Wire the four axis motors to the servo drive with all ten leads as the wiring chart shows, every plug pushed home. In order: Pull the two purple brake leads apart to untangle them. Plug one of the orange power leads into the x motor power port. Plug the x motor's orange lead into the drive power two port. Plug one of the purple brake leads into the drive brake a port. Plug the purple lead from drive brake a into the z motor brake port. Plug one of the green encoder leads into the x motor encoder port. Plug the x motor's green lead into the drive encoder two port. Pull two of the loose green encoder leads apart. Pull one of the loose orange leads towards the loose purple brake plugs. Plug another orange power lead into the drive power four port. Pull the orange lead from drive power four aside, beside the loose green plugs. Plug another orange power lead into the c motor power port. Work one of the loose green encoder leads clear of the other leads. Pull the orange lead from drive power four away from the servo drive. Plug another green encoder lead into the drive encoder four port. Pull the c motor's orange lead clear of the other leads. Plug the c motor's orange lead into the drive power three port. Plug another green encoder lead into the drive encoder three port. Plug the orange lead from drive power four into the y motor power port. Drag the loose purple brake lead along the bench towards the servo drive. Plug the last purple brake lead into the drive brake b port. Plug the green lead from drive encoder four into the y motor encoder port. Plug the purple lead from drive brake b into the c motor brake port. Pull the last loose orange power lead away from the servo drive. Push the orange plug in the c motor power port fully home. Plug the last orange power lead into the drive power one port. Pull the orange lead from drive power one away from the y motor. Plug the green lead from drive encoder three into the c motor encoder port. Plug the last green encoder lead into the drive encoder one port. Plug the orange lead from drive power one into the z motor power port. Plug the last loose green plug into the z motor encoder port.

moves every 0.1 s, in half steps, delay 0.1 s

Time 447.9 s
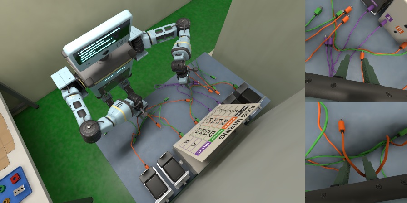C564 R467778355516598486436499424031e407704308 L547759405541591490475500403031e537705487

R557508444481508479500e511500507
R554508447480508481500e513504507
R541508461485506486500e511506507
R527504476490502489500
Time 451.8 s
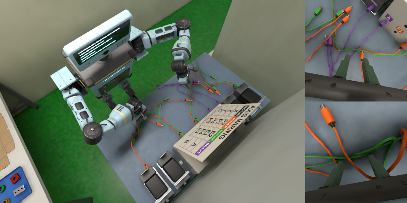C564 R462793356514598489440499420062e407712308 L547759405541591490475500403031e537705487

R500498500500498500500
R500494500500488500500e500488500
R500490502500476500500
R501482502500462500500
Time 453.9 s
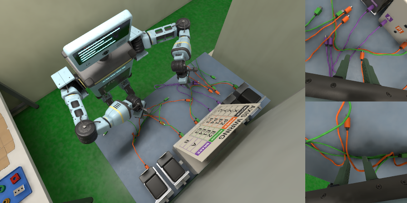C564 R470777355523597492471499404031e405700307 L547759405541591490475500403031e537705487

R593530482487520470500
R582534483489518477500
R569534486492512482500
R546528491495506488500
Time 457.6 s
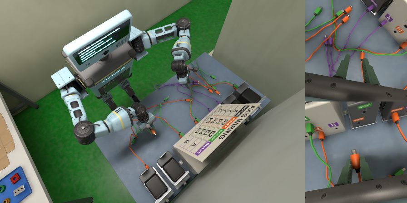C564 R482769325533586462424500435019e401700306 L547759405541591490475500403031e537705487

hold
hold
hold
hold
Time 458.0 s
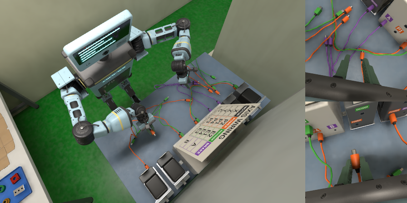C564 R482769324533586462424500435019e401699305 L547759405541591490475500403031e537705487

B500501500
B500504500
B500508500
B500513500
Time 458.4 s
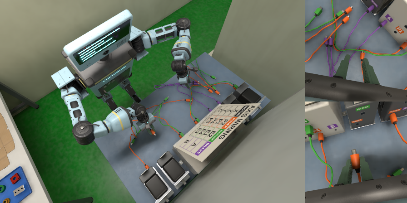C564 R483769325533586462424500435019e402699306 L548759406541591490475501403031e539705488

B500518500
B500523500
B499527500
B499530500
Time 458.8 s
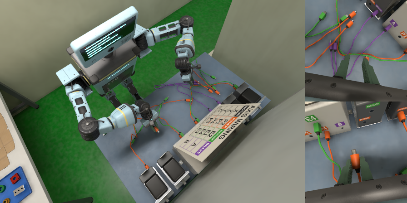C564 R489769330533586462424500435019e407699310 L554759411541591490475501403031e544705492

B500533500
B500535500
B499536500
B499536500
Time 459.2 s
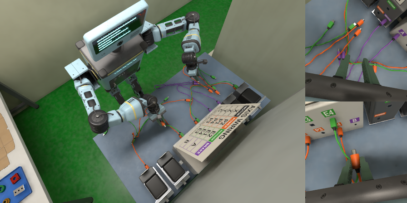C564 R500769340533586462424500435019e418699320 L565759421541591490475500403031e554705501

B500536500
B500535500
B500533500
B499531500
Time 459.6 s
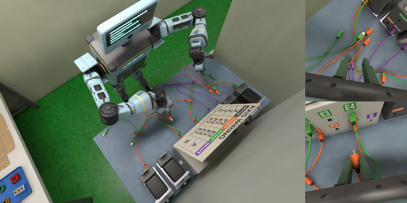C564 R512769350533586462424500435019e430699330 L577759431541591490475500403031e566705512

B499528500
B500524500
B500520500
B500515500
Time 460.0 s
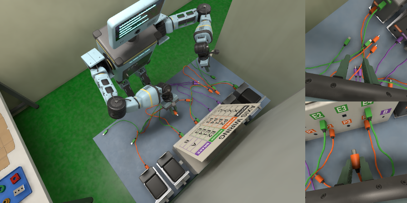C564 R521769358533586462424500435019e439699339 L586759439541591490475500403031e576705520

B500510500
B500505500
hold
hold
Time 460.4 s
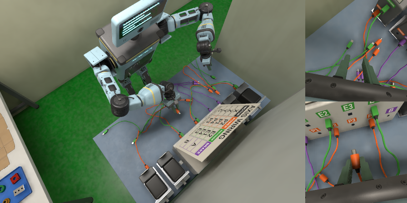C564 R524769360533586462424500435019e443699342 L589759441541591490475500403031e579705523

R507510489
R515522479
R529542466
R539556452
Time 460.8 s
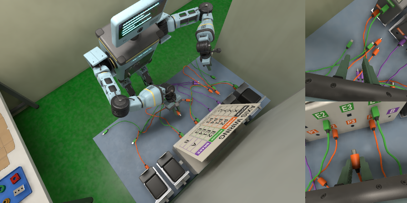C564 R527774356532587462424500435019e444703342 L589759441541591490475500403031e579705523

R544564445e520540509
R544562445e525538514
R539552452
R532542461
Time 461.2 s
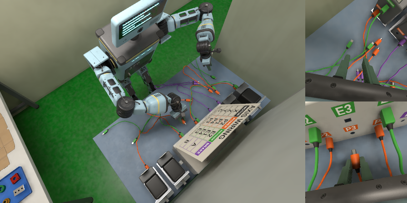C564 R536787344532587462424500435019e449712345 L589759441541591490475500403031e579705523

R523530473
R514514483
R508504494
hold
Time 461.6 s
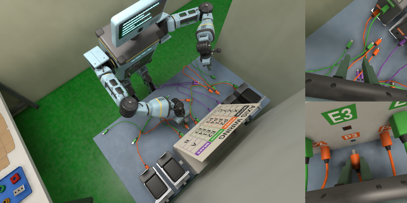C564 R540791340533586462424500435019e451716346 L589759441541591490475500403031e579705523

hold
hold
R500500498
R501500494
R504498493
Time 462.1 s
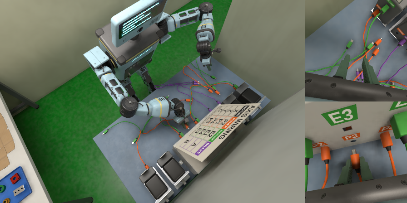C564 R540791340533586462424500435019e451716346 L589759441541591490475500403031e579705523

R504498491
R504498491
R504500491
R504500491
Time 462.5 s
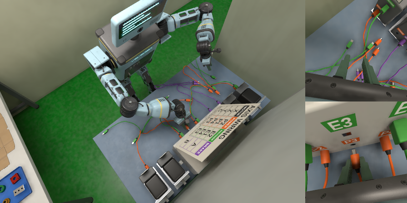C564 R541791338533586462424500435019e451716346 L589759441541591490475500403031e579705523

R504500491
R506498491
R508500492
R507500489
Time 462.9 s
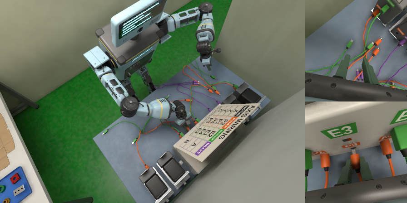C564 R542791336533587462424500435019e452717347 L589759441541591490475500403031e579705523

R506500491
R508498492
R509498490
R509500488
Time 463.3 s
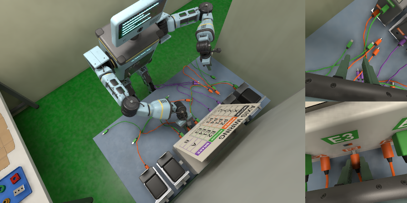C564 R543791335532587462424500435019e453717348 L589759441541591490475500403031e579705523

R512500484
R512500484497500497500
R513500482
R514500483
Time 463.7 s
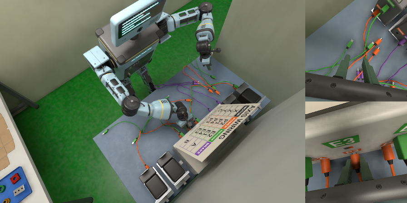C564 R544791334532587462424500435019e454718348 L588759441541591490475500403031e579705523

hold
hold
hold
R506500491e502494500
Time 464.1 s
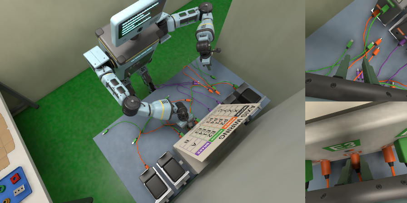C564 R545791333532587462424500435019e454718349 L589759441541591490475500403031e579705523

R503500495497500497512
R501500496
R498500500
R495500503
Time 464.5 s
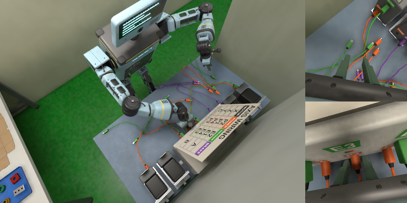C564 R545791333533586461424500435031e454717348 L589759441541591490475500403031e579705523

R497494503
R494482509
R487470518500498500500
R478462532502490500500
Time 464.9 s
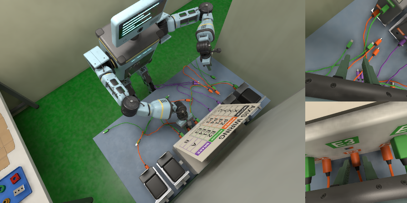C564 R543787335534586461424500435031e452714347 L589759441541591490475500403031e579705523

R468460548502478500500e461462474
R460474562500460500500e452466470
R458492572500446500500e448478471
R457504574501440502500
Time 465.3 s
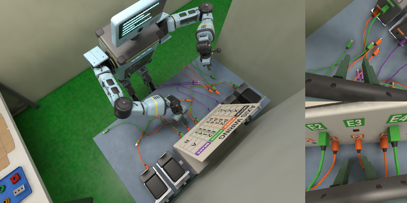C564 R535782348543586472445500417031e442708341 L589759441541591490475500403031e579705523

R460502572501436502500
R460504570500434502500
R460504569500434500500e464486487
R459504568502434500500
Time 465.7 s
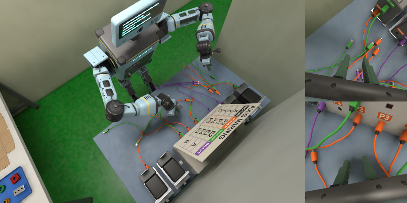C564 R526782363550586495490499400031e433706337 L589759441541591490475500403031e579705523

R459504568501434502500
R459504568500436502500
R457504568500436500500
R451506572502436500500e490492498
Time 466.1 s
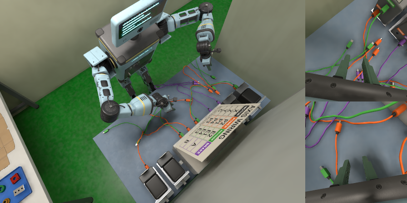C564 R516783378546587519539500408031e428704335 L589759441541591490475500403031e579705523

R448508576500438500500
R450514576500448502500
R457520568500460502500
R472520547500474500500
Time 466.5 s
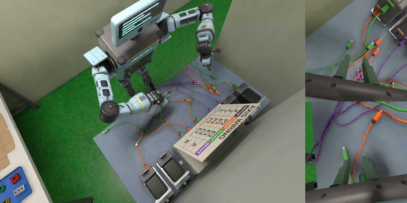C564 R506786394535587535571500429031e428705335 L589759441541591490475500403031e579705523

R488518524500488500500
R496510507
R500504502
hold
